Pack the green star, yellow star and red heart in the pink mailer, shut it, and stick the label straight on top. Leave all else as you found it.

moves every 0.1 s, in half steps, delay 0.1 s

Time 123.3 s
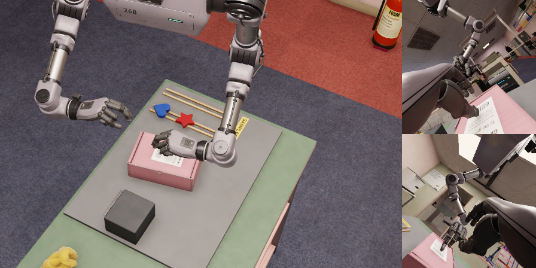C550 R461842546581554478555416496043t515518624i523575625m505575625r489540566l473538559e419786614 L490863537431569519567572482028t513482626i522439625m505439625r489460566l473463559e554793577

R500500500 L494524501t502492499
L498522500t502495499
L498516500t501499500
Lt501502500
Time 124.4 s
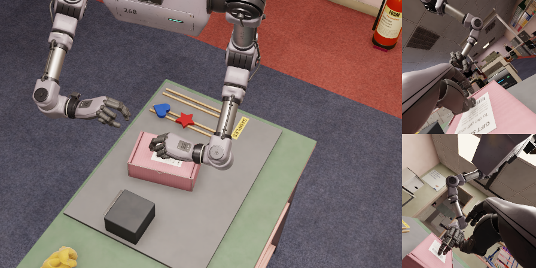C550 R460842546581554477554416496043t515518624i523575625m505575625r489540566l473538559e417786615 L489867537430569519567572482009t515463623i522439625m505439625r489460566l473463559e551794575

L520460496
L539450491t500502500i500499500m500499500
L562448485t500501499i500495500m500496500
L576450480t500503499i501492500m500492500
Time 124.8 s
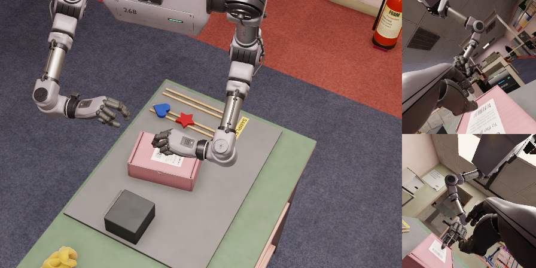C550 R460842546581554477554416496043t515518624i523575625m505575625r489540566l473538559e417786615 L492860537431570519567572482018t515472626i522439625m505439625r489460566l473463559e556792578

L584452479t500507499i501490500m500490500
L582454479
L568460484
L548470487
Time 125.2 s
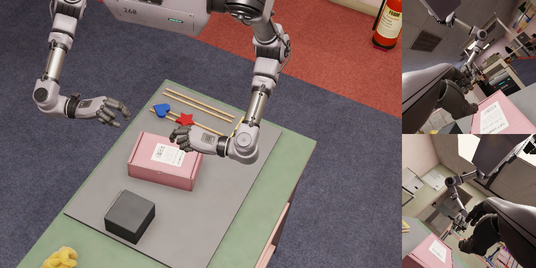C550 R460842546581554478554416496043t515518624i523575625m505575625r489540566l473538559e417786615 L508850533431570519567572482033t515477624i523429625m505429625r489460566l473463559e576786577

L525484493
hold
L502500500
hold
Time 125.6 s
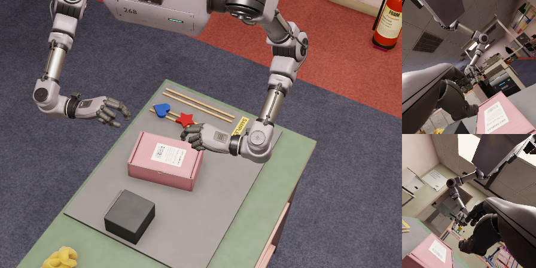C550 R460842546581554477554416496043t515518624i523575625m505575625r489540566l473538559e417786615 L515846531431570519567572482036t515478624i523428625m505428625r489460566l473463559e585783575

hold
hold
hold
hold
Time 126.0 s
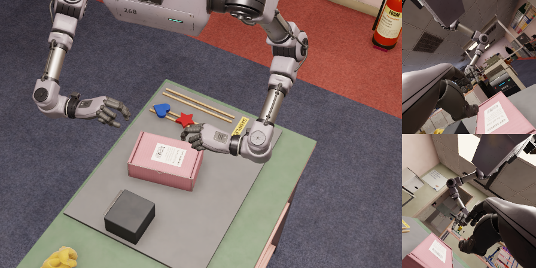C550 R460842546581554477554416496043t515518624i523575625m505575625r489540566l473538559e417786615 L515846531431569519567572482036t515478624i523428625m505428625r489460566l473463559e585783575

hold
hold
hold
hold
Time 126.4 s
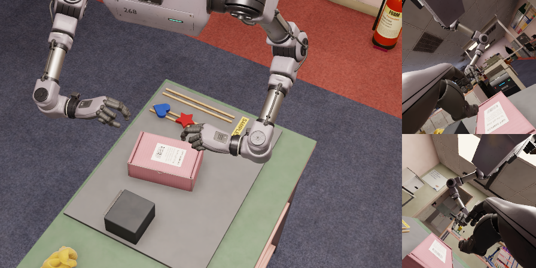C550 R460842546581554477554416496043t515518624i523575625m505575625r489540566l473538559e417786615 L515846531431569519567572482036t515478624i523428625m505428625r489460566l473463559e585783575

hold
hold
hold
hold
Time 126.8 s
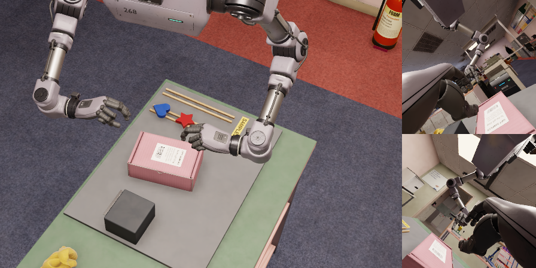C550 R460842546581554477554416496043t515518624i523575625m505575625r489540566l473538559e417786615 L515846531431569519567572482036t515478624i523428625m505428625r489460566l473463559e585783575

done
